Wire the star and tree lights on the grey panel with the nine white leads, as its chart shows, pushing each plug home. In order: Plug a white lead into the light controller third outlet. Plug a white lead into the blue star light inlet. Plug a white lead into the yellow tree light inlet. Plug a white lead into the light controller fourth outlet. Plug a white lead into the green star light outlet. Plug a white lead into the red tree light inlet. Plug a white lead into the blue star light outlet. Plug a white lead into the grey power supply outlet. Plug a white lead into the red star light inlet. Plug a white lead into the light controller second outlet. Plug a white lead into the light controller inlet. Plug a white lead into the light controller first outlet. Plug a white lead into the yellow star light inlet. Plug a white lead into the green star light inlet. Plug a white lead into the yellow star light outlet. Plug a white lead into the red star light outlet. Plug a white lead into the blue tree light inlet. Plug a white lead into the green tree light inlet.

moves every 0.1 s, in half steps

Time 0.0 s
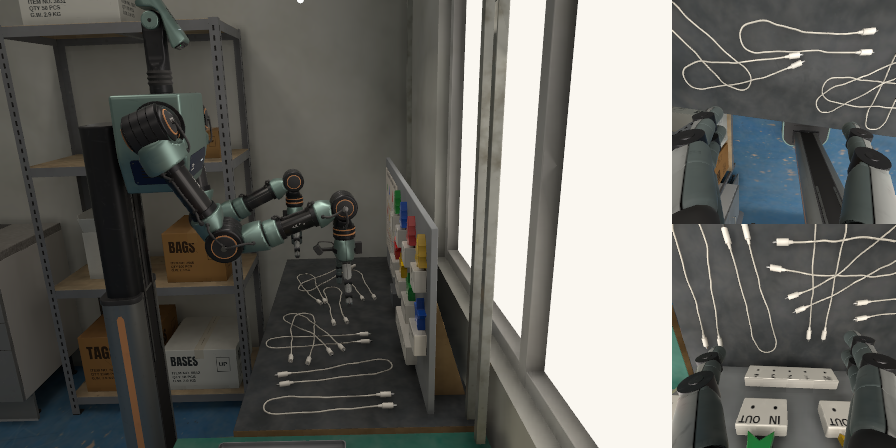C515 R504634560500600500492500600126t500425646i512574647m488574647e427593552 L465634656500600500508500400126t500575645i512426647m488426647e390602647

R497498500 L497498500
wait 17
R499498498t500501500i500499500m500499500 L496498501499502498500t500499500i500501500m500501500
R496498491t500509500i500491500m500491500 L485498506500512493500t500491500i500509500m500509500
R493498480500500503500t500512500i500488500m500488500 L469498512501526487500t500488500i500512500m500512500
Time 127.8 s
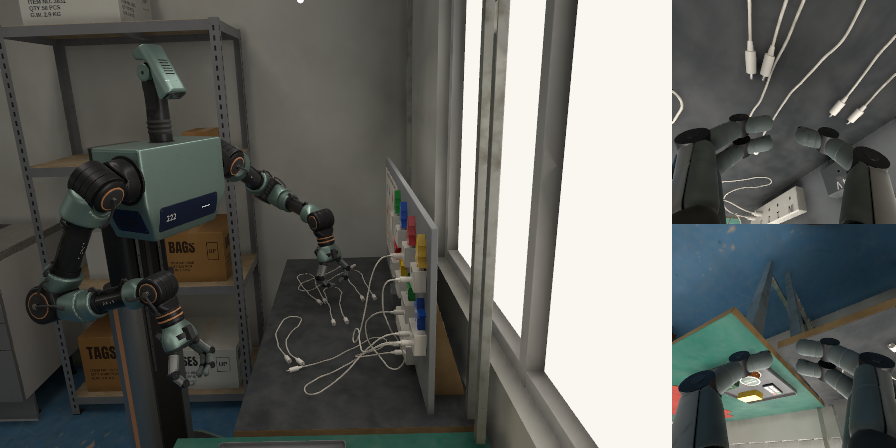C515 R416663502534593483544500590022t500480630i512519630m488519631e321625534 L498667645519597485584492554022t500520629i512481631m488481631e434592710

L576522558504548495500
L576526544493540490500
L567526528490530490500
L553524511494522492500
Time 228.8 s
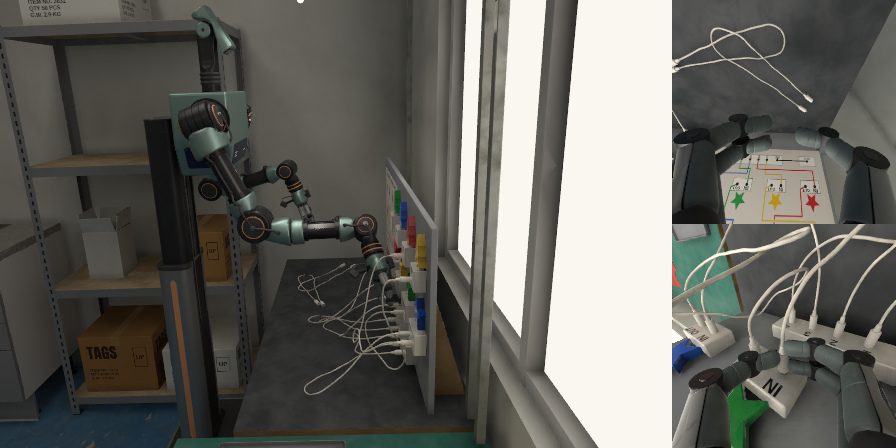C515 R535647557524579443500559581004t500488631i512508630m488510632e441595593 L476631721537593499503500600022t500520629i512481631m488481630e377593735

R517496503
R517494503
R518494502t500519486i500487492m500481489
R521494502t500521484i500486491m500480487
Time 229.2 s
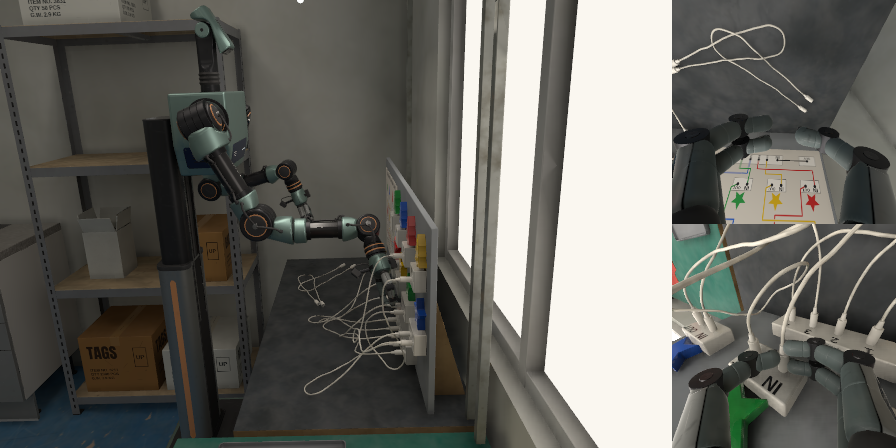C515 R536647557523579443500559581004t500488631i512508630m488510632e444594593 L475631721537593499503500600022t500520629i512481631m488481630e377593735

R521494502t500522483i500485490m500479487
Rm500479486
hold
hold
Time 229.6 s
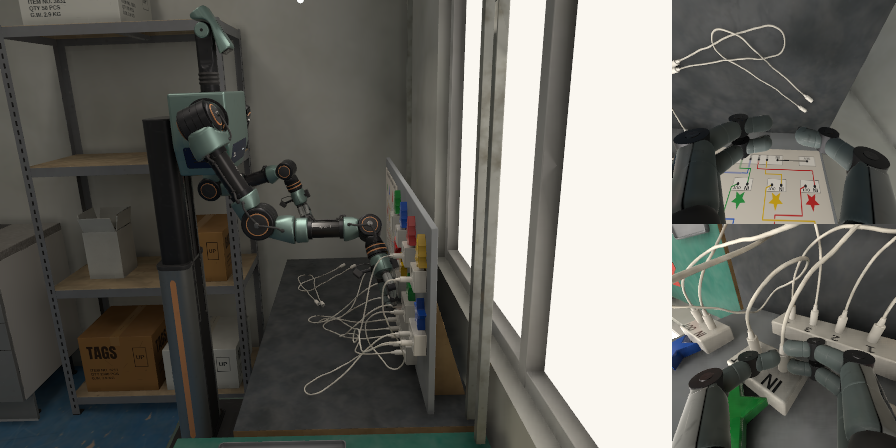C515 R537647557523579443500559581004t500488631i512508630m488510632e445593593 L475631721537593499503500600022t500520629i512481631m488481630e377593735

hold
R506496501
R498498501
R494498499
R493500500
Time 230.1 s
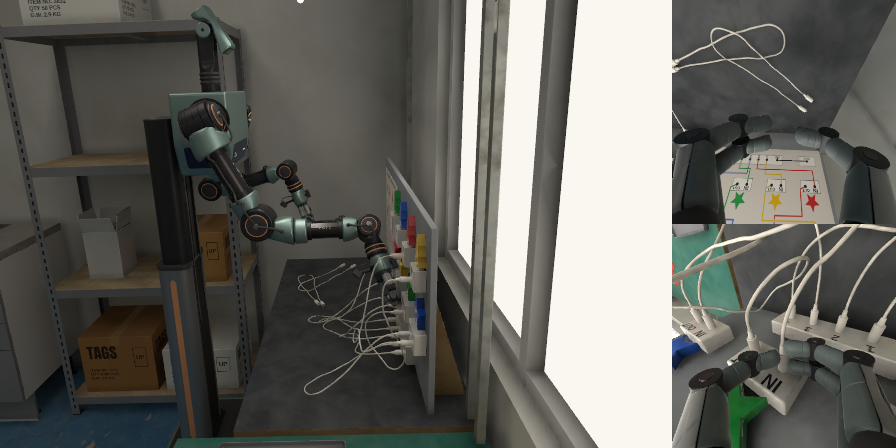C515 R537647557524579443500559581004t500488631i512508630m488510632e443594593 L476631721537593499503500600022t500520629i512481631m488481630e377593735

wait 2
R496498501
R498498501m500480487
Rt500516488i500491493m500486490
Rt500503495i500502498m500498496
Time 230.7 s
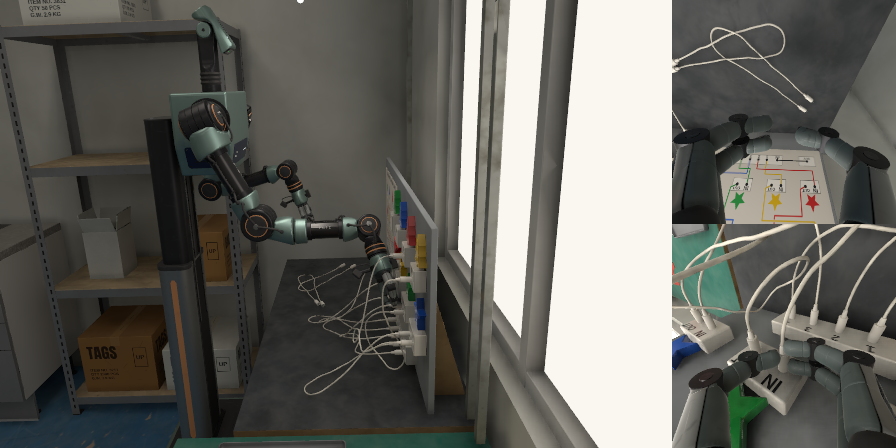C515 R537647557524579443500559581004t500488631i512508630m488510632e443594593 L476631721537593499503500600022t500520629i512481631m488481630e377593735

Rt500493499i500510500m500507498
Rt500491500i500512501m500509498
Rt500491501i500511501m500509499
Rt500496500i500505501m500505500
